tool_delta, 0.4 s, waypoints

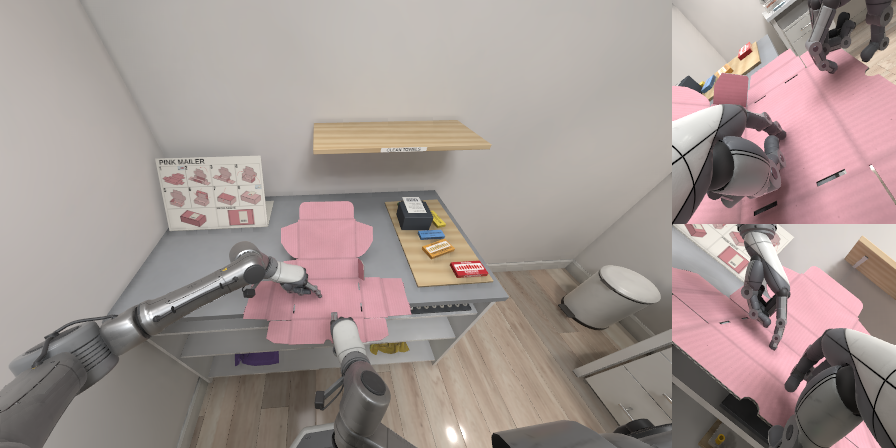R 5 671 258, -7 93 36, -18 -37 91, 24, tips 15 23 122, 17 79 124, 7 47 80, -11 43 71. L -122 674 389, 6 100 0, -98 6 -16, 0, tips 27 -85 102, 31 -119 131, 5 -44 70, -11 -41 63. Base. Head -7 42. Camera 681, 0 67 74, 100 0 0

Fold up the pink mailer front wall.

R497505520500500500501t500500500m500500501r500500501 L501503506496500500500t500500500i499511504m500500499r500500500 B500500500 E501500
